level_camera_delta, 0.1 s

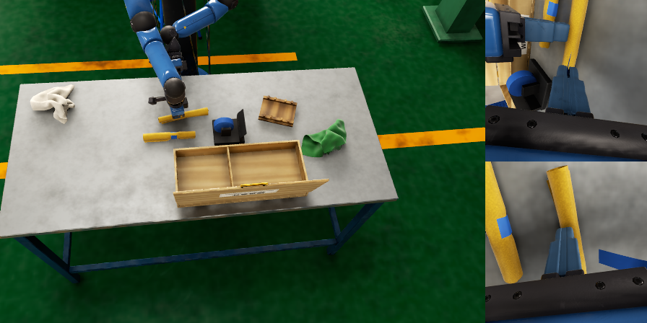R -165 1418 981, -4 99 15, -28 -16 95, 0. L -156 1372 1075, 21 61 -77, -16 80 59, 1. Base. Camera 2312, 7 88 48, 100 -8 0

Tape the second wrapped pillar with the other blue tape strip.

R500503499500500500500 L500500500500500500499 B500500500
